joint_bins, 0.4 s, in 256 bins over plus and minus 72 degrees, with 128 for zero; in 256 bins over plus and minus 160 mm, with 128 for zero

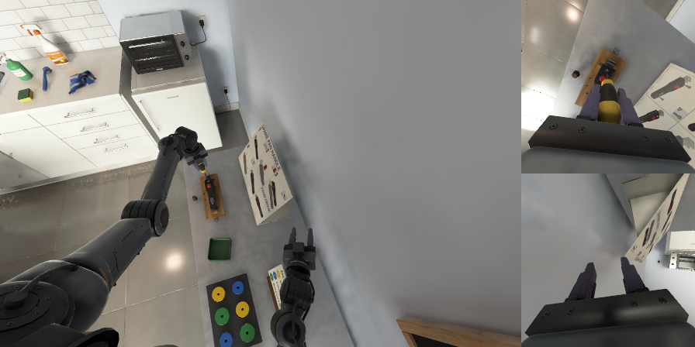R joints -15 6 -44 109 35 -27 -27, 437 -13 299, 87 19 -45, -34 89 -29, 46. L joints 30 20 25 47 -32 -80 -118, 535 522 191, 2 -2 -100, 89 -46 3, 30. Torso joints 746. Base. Camera 218 32 1012, 44 24 -87, 48 -88 0

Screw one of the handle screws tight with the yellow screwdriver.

128 128 128 128 128 128 128 124 127 127 130 133 130 124 133 1 128 128 128 128
